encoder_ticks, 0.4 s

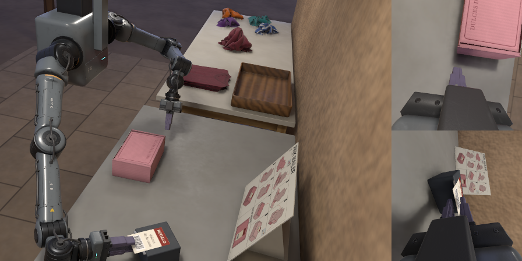R joints 30 58 -56 18 30 85 -2, 492 -662 78, 78 60 -18, 14 11 98, 18. L joints 62 38 -73 114 -70 -12 66, 414 36 87, 4 -47 -88, -100 -2 -4, 0. Torso joints 371. Base. Camera 762 -1479 1013, -12 85 -51, 97 21 12
2387,2706,1413,2249,2393,3011,2025,18,2757,2485,1216,3343,1256,1906,2799,0,371,0,0,2048

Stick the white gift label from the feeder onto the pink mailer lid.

2395,2706,1387,2271,2417,2978,2049,16,2757,2485,1216,3344,1256,1906,2799,0,371,0,0,2048
